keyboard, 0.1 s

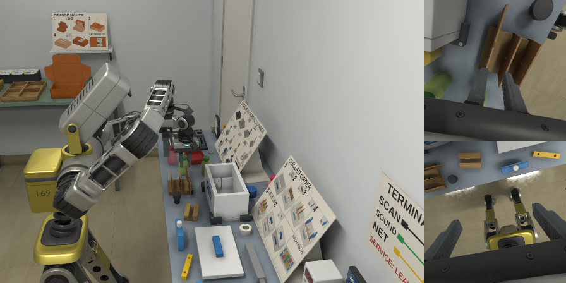R -150 648 1302, 0 100 0, 16 0 -99, 110. L -98 895 1609, -1 100 0, -97 -1 -26, 24. Base. Camera 1019, 1 44 90, 100 -3 0

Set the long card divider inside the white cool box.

L> d1 f1 s1 e1
